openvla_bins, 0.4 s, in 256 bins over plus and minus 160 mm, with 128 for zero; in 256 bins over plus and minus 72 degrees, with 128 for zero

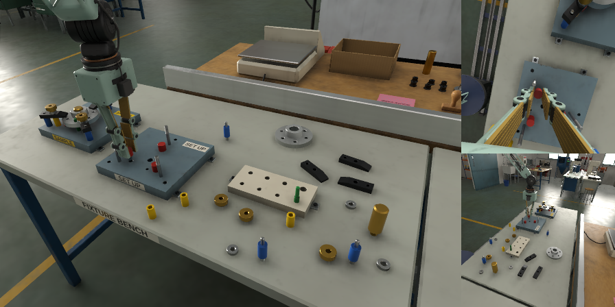R -294 -19 910, 5 81 58, 40 -55 73, 22. Base. Camera 579, -5 -81 -58

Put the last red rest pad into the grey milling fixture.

129 139 136 128 128 128 19 128 128 128
